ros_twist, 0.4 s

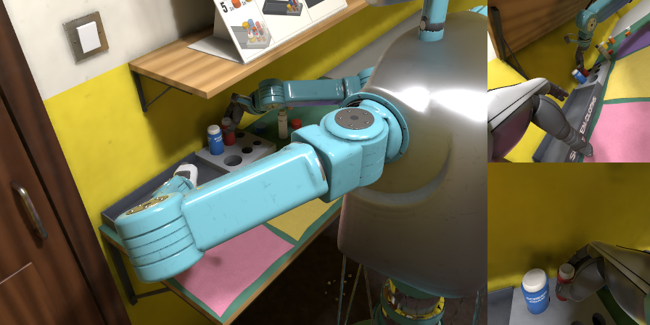R 635 -55 90, 40 40 -82, 74 -67 5, 28, tips 15 24 124, 21 67 125, 4 68 125. L 459 244 117, 27 -26 -93, -68 63 -37, 96, tips 15 12 123, 21 -106 124, 4 -106 125. Base. Camera -217 738 813, 57 -57 -60, -75 -66 -9

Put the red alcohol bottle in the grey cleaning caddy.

right_twist: {linear: {x: -0.001, y: 0.000, z: -0.031}, angular: {x: 0.00, y: 0.00, z: 0.00}}
right_gripper: {position: 0.014}
right_thumb: {thumb_x: 0.000, thumb_y: 0.000, thumb_z: 0.000}
right_index: {index_x: 0.000, index_y: 0.000, index_z: 0.000}
right_middle: {middle_x: 0.000, middle_y: 0.000, middle_z: 0.000}
left_twist: {linear: {x: 0.000, y: 0.000, z: 0.000}, angular: {x: 0.00, y: 0.00, z: 0.00}}
left_gripper: {position: 0.096}
left_thumb: {thumb_x: 0.000, thumb_y: 0.000, thumb_z: 0.000}
left_index: {index_x: 0.000, index_y: 0.000, index_z: 0.000}
left_middle: {middle_x: 0.000, middle_y: 0.000, middle_z: 0.000}
cmd_vel: {linear: {x: 0.000, y: 0.000}, angular: {z: 0.000}}
